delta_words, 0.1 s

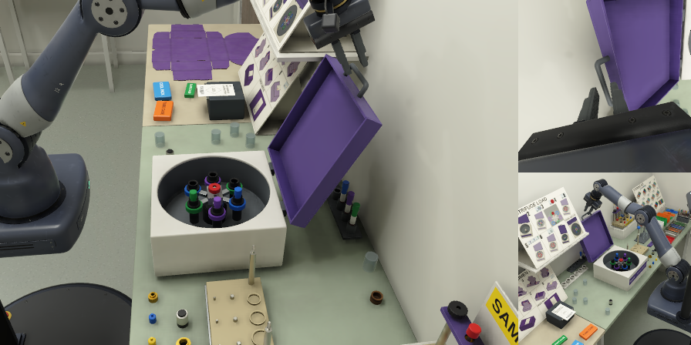R 202 378 843, 47 88 7, -87 48 -14, 23. Base. Camera 792, 3 61 79, 100 -6 0

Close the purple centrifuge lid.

R right 8 down 9 away 4 tipaway 0 B500500500
